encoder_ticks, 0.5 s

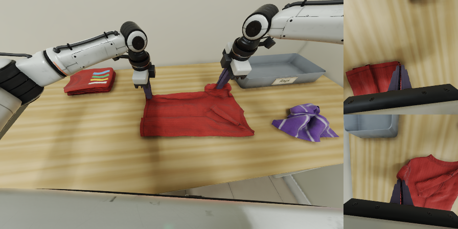R joints 111 35 -114 86 98 -69 132, 586 -193 91, 25 3 -97, -96 -12 -26, 4. L joints 84 28 -81 85 78 -92 -32, 548 132 49, 14 0 -99, 99 4 14, 4. Torso joints 275. Base. Head 3 53. Camera 144 4 436, 60 3 -80, 5 -100 0
3307,2441,755,3024,3163,1264,3548,4,3009,2366,1128,3018,2933,1003,1686,4,275,0,0,2048,2082,2648

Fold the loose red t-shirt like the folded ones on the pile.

3363,2544,740,3251,3097,1265,3686,1,3004,2417,1130,3162,2902,1001,1781,6,274,0,0,2048,2082,2647
